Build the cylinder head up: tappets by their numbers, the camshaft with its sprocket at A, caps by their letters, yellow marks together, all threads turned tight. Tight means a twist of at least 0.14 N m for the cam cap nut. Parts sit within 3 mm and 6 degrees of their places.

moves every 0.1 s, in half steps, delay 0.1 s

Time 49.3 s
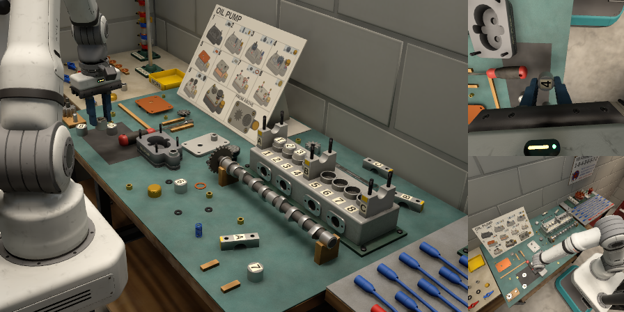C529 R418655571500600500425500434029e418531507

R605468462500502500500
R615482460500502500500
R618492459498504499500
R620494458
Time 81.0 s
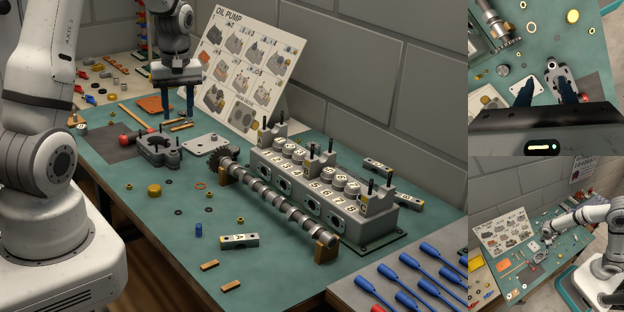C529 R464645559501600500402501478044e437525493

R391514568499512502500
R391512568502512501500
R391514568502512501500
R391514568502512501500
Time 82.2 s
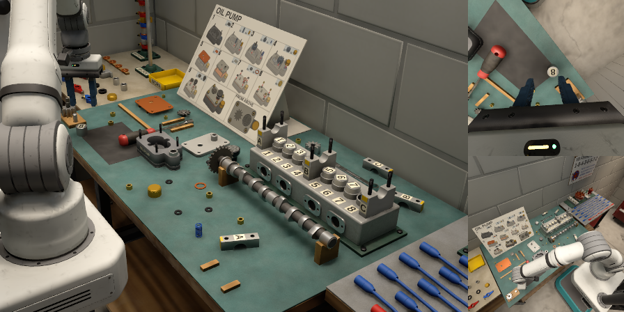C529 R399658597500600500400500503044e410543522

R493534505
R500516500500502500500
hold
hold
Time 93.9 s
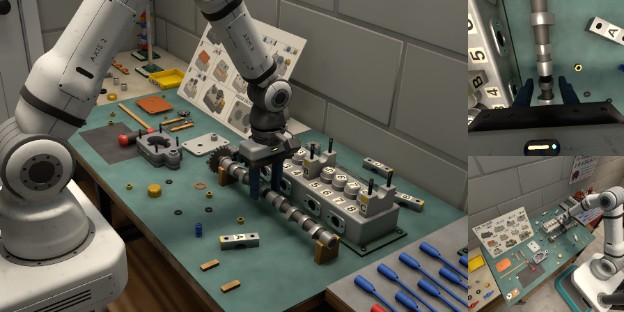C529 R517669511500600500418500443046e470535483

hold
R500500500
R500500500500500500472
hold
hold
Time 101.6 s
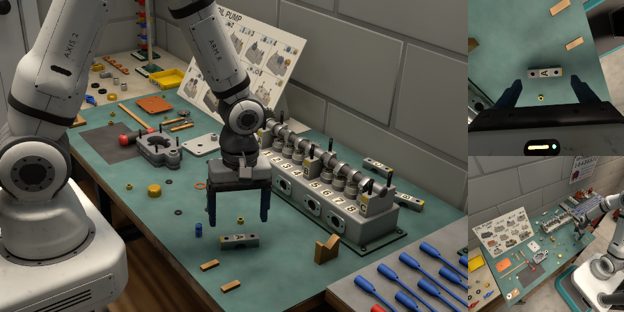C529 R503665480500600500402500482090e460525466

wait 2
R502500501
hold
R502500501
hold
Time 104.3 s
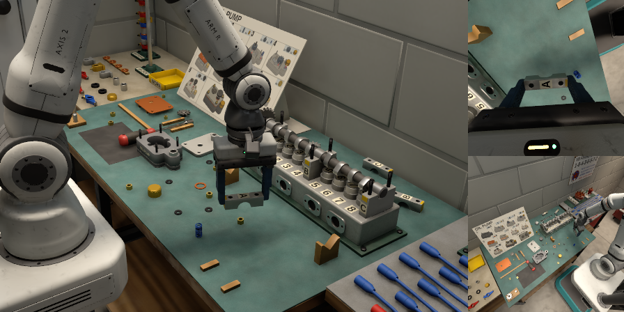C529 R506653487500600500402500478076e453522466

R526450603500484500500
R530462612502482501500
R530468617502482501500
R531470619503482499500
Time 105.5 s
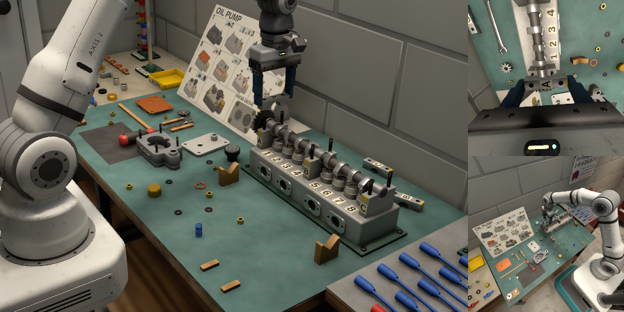C529 R522632556500600500417500444076e461534494

R504520506
R500506500501500498500
R498500499
hold
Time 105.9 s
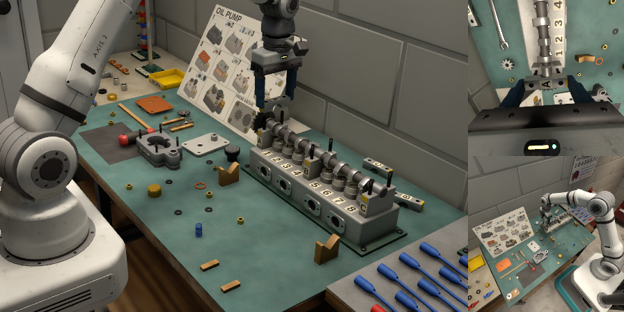C529 R523635558501600500418501443076e463537497

hold
hold
R498506499
R498512499
R498516499
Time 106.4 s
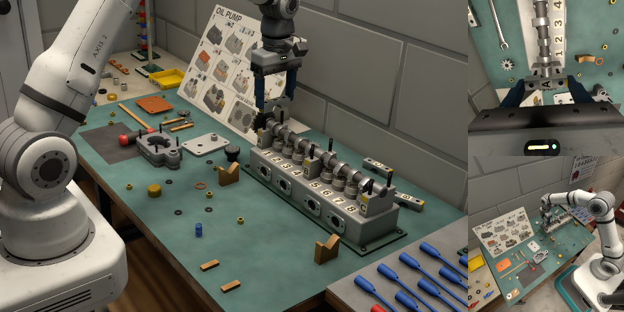C529 R523636557501600500418501443076e463537497

R498516499
R498516499
R500514500
R500516500
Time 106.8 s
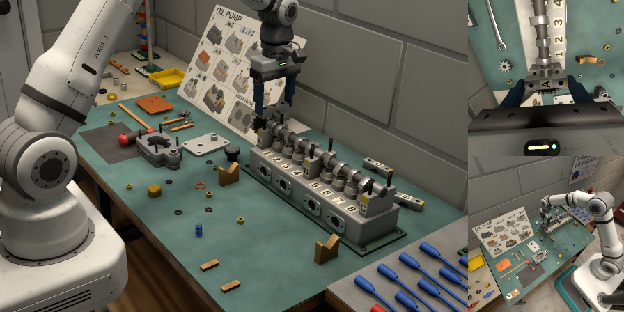C529 R523640557500600500418501443076e464538498

R500520500
R500524500
R500524500
R500522500
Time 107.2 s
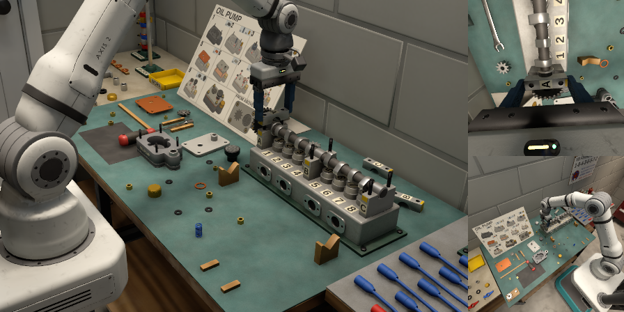C529 R523644557501600500418501443076e465539499

R498518499
R498510499
R500504500
hold
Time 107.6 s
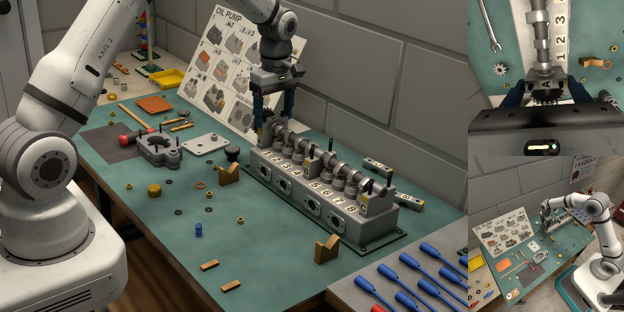C529 R523647557500600500418501443076e466541500

hold
R500500500500500500511
hold
hold
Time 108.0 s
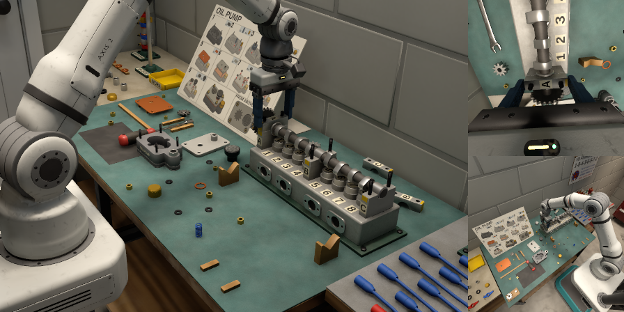C529 R523647557500600500418500443082e466541501

hold
R501490498
R503474499
R515454492500506500500
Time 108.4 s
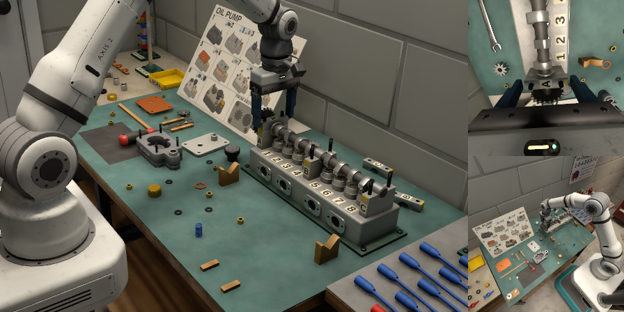C529 R523646557500600500418500443087e466541500

R537438481500518500500
R566450464500532500503
R593486451500544500500
R609520441500552500500
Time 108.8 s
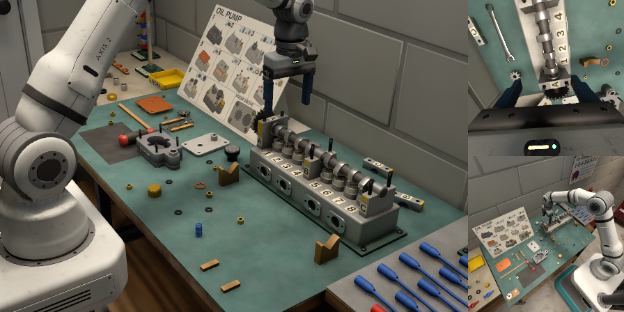C529 R532636552500600500410500457090e467539497

R614534440500556500500
R614534440498556499500
R614534440498556499500
R615536438500556500500
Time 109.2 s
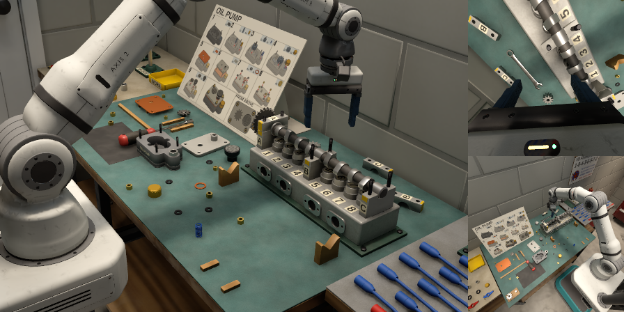C529 R553642542500600500400500490090e481548494

R615534438501556498500
R613534437501556498500
R614534440499556497500
R604544446498550499500
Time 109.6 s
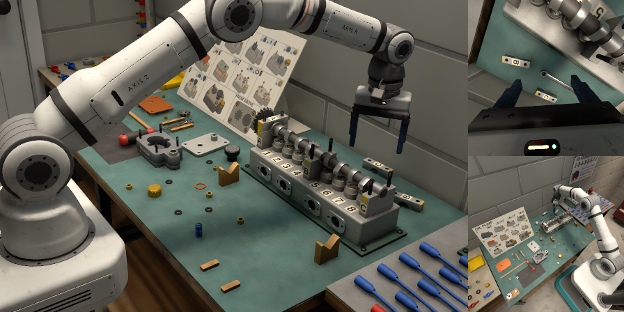C529 R580650527500600500406499535090e497564490

R584560455500540500500
R556564470501528498500
R528554485
R508534497499504497500
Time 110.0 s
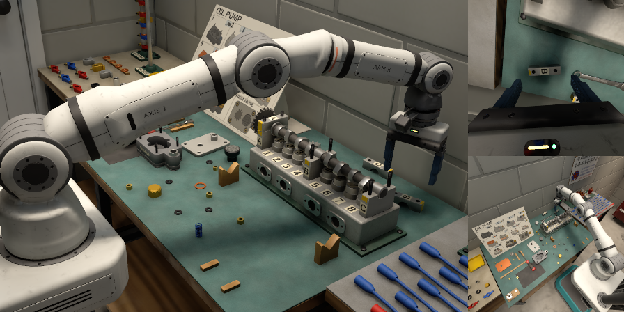C529 R595660519499600500418499557090e509587487

hold
R499502502500500500500
hold
hold
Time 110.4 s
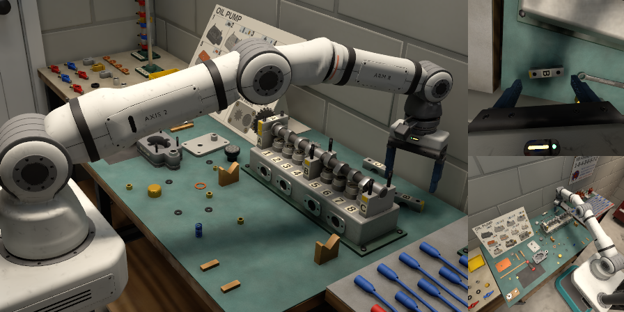C529 R596665519500600500419500559090e510590487

R498512499
R496526498
R496540498
R497544496
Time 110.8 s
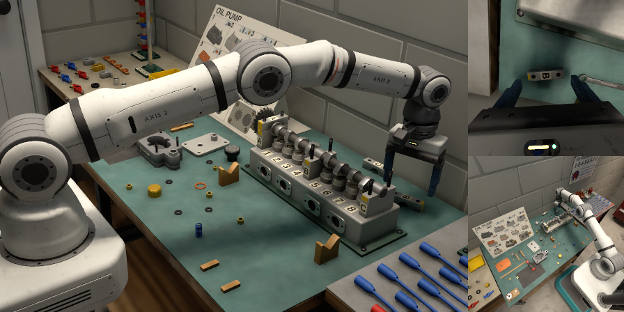C529 R596668519500600500419500559090e510591487

R499538497
R498528499500502500476
R500514500
R500504500500500500500
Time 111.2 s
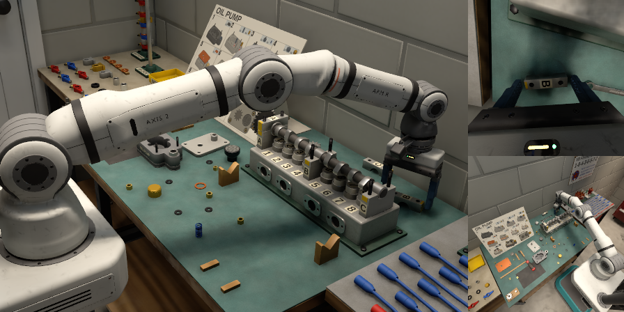C529 R596676519500600500420500559086e511594487

hold
hold
hold
R498496499
R498484499
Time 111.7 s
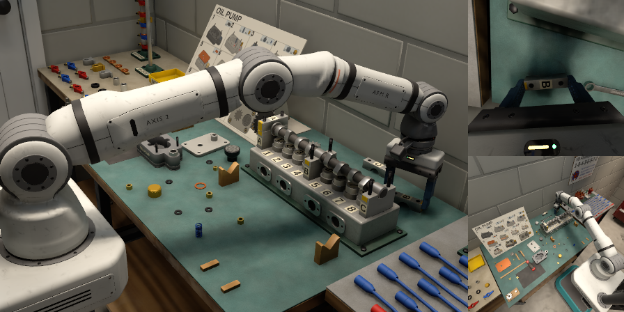C529 R596676519500600500419500559076e511594487

R497466501
R495438502500506500500
R487418503500514500500
R474404502500530500500
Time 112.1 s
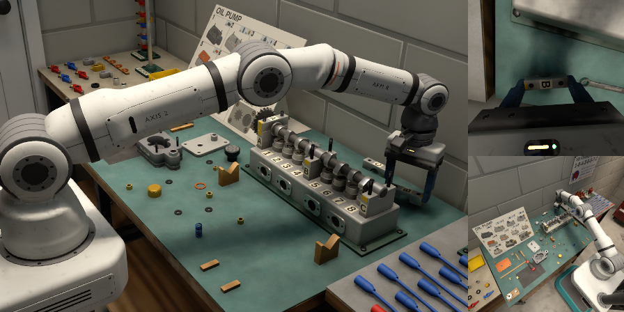C529 R595669519500600500420500560076e510590487

R458406503500546500500
R441414506500564500500
R427426505500580500500
R420442506500588500500
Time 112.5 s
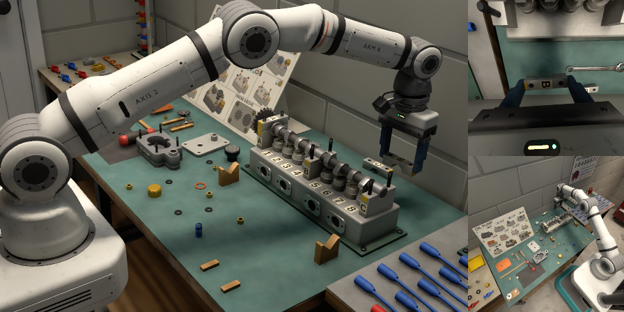C529 R587651519500600500443500582076e503571486

R418454507500590500500
R419462508500590500500
R420464506500590500500
R419466508502590501500
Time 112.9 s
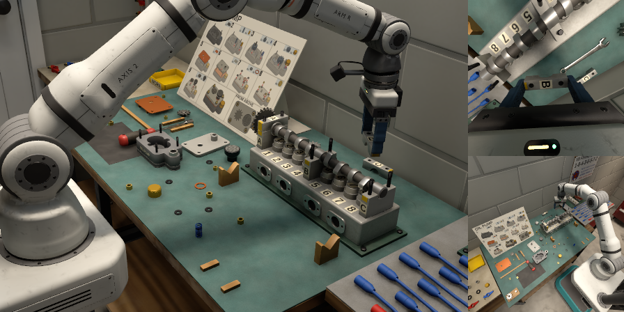C529 R571640521501600500503500600076e490552485

R419466508502590501500
R420470506500592500500
R425478506500586500500
R448498505499560502500
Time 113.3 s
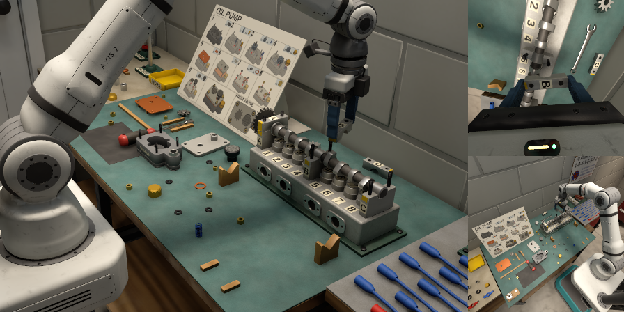C529 R554634522501600501563499578076e477539483

R474518502501530503500
R493520501
R498508499500502500500
hold
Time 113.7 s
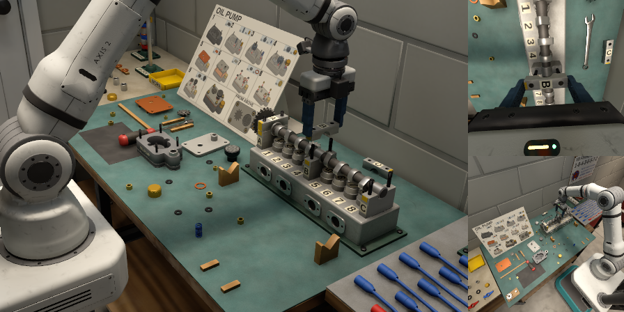C529 R547636523500600501582500557076e473536482

hold
R502506501502500501500
R502512501
R502516501501500503500
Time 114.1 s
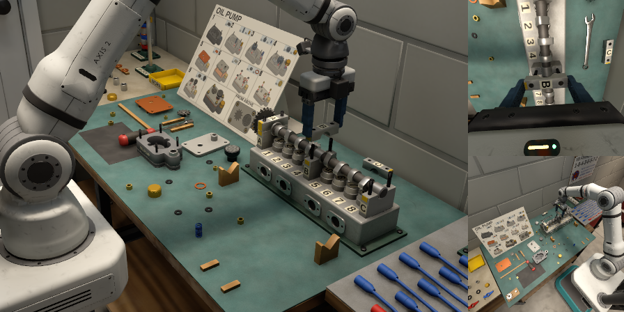C529 R547636523500600501582500557076e473536482

R502516501501500503500
R500516500
R500516500
R500518500
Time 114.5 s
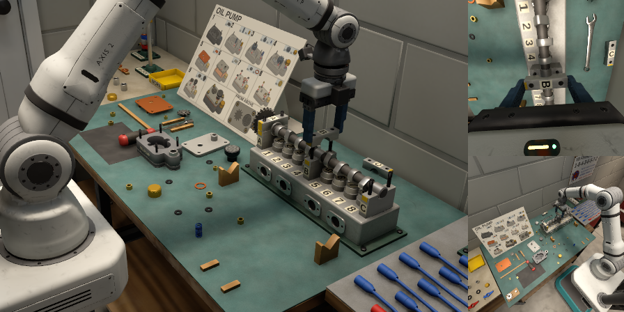C529 R547639523498600502582500557076e475538483

R500520500
R500522500
R498522499
R498522499
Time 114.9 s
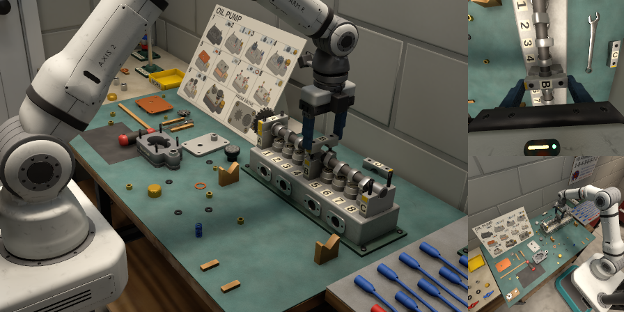C529 R547644523499600502582500557076e476539484

R500520500
hold
R500502500
hold
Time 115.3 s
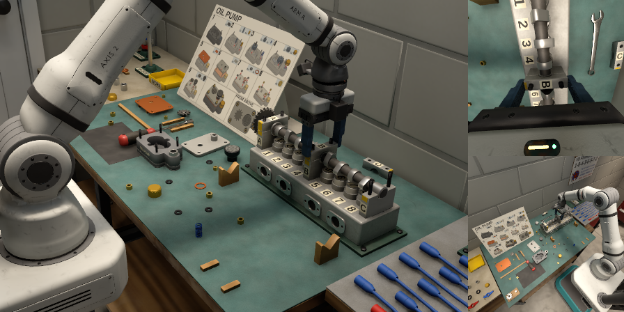C529 R547648523499600502582500557076e478541484

hold
R500502500500500500511
hold
hold
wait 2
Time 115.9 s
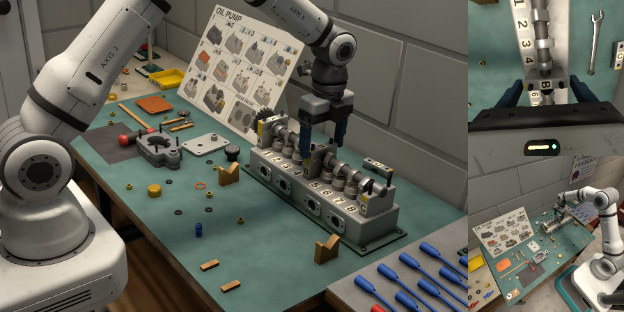C529 R547648523499600502582500557087e478541485

hold
R500490500
R500474500
R506450505500492500500
R519428512496478498500
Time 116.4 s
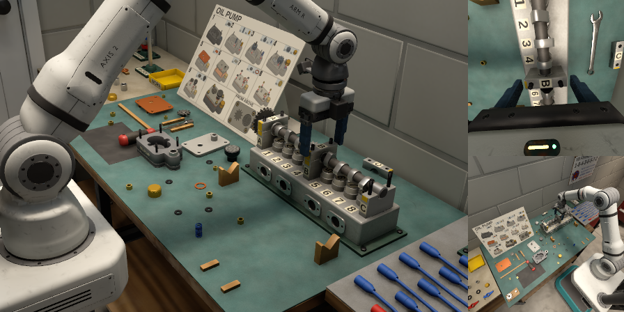C529 R547646523499600502582500557087e477540484

R540438527494454495500
R563470544493430492500
R577512555492412489503
R582538560494406486500
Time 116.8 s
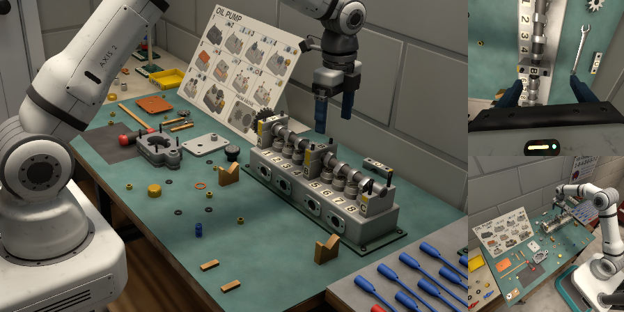C529 R555634528502600498561500579087e478542487

R581548562495406484500
R581550562498408483500
R582554564501408485500
R581554566506406485500
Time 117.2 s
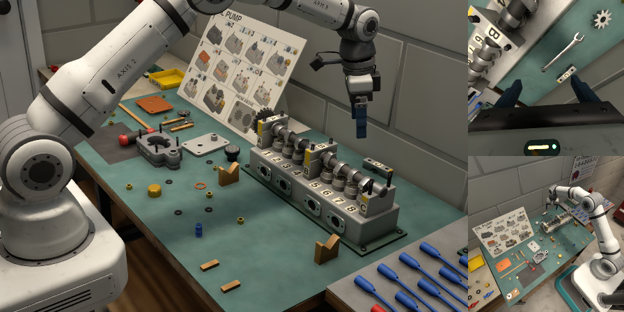C529 R571643541514599500499500600090e488556495

R574560558507414486500
R559572548506430488500
R539574534505454491500
R519560516505478496500
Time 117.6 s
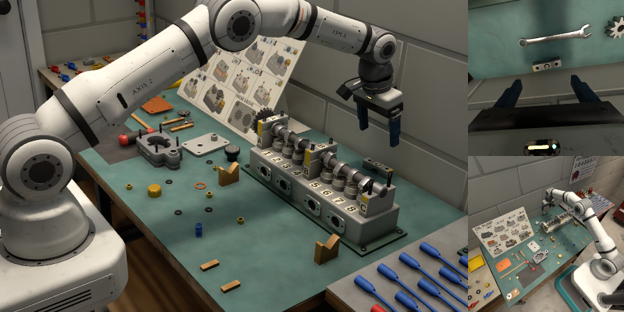C529 R586655553519597513443500582090e497573499

R507536504
R501514498501498498500
R500504500
R500500500500500500500
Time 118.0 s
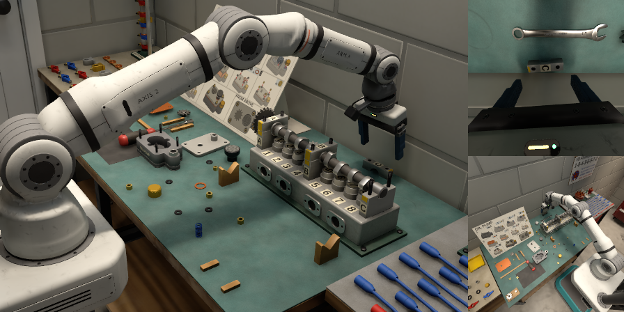C529 R588664555520597517435500576090e500580500

hold
hold
R496514498
R495528497500502500500
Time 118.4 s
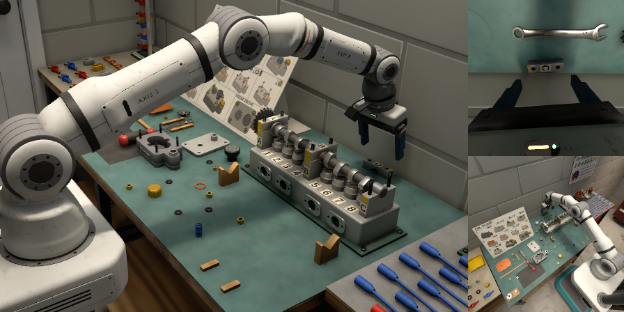C529 R589664555520597517435500576090e500580500

R493540496
R496544495500502500500
R497538496
R499526497500500500477
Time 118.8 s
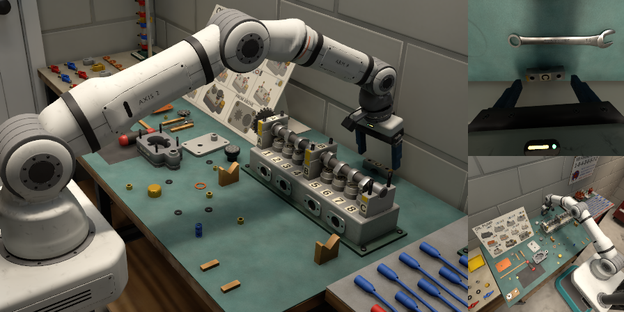C529 R587671555520597517435500576090e501582501

R498512499
hold
hold
R500500500
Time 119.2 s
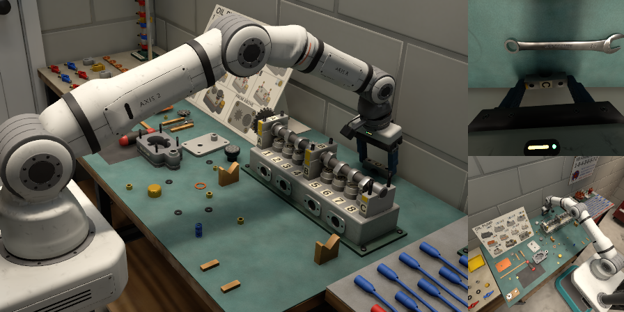C529 R587675554520597517435500576076e501583501

hold
R500498500
R500484500
R500466500500502500500
R498438495500506500500
R496418487500510500500
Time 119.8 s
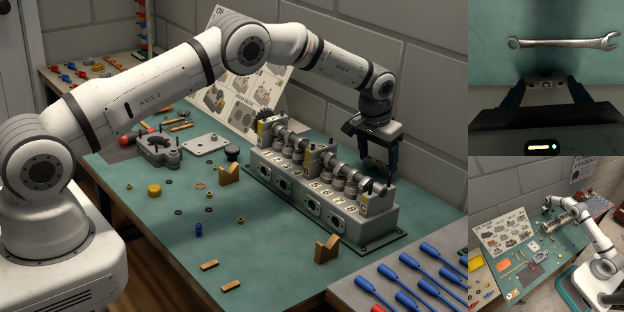C529 R588673555520597517436500576075e501582501

R493406470500520500500
R491408452500532500500
R486418432500548500500
R479428413500562500500
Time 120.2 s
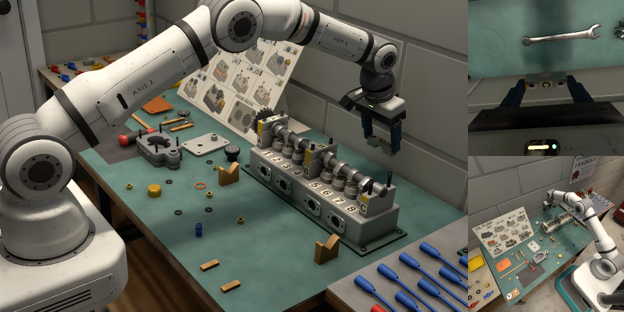C529 R587657550521597514444500583075e497569497

R475442395500574500500
R472454384500582500500
R468462378499588502500
R468462378499588502500
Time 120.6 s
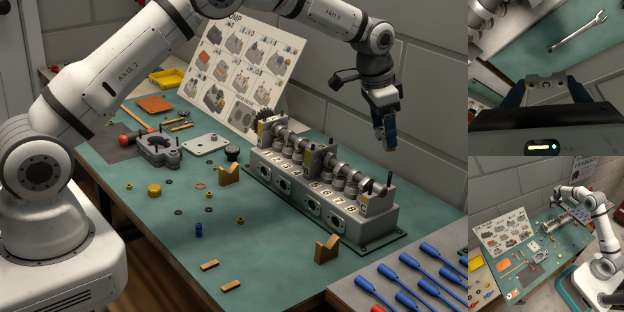C529 R582642528526597502495499600075e489552488

R468462378499588502500
R468464378500588500500
R467470384498584499500
R470478397497574501500
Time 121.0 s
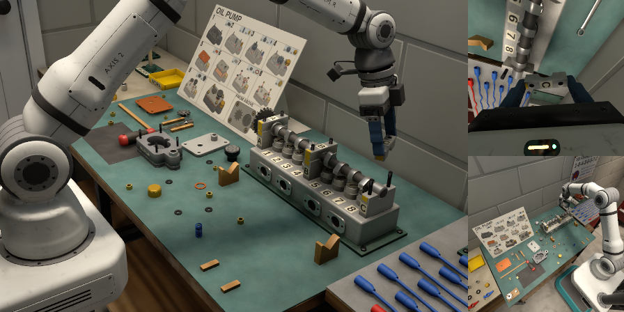C529 R576635503522597487555499584075e483542479

R480500434499550502500
R491520469500524500500
R497522492
hold
